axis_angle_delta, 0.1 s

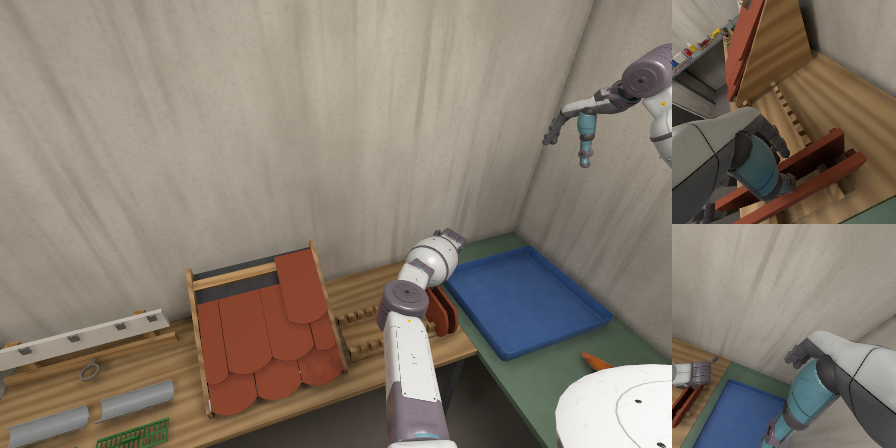R 722 -382 764, 0 0 -100, 100 0 0, 119, tips 21 -14 152, 30 130 154, 6 130 155. L 820 -92 150, 4 -23 -97, 17 -96 24, 28, tips 22 -34 153, 30 -82 154, 6 -82 155. Base. Camera -30 324 1182, 79 -7 -61, -13 -99 -5

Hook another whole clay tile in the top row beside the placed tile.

right position: 0.0 0.0 0.0; thumb: 0.0 0.0 0.0
left position: 0.0 0.1 0.0; gripper: 2.8; thumb: 0.0 -0.1 0.0; index: 0.0 0.0 0.0; middle: 0.0 0.1 0.0
base: 0.0 0.0 0.0
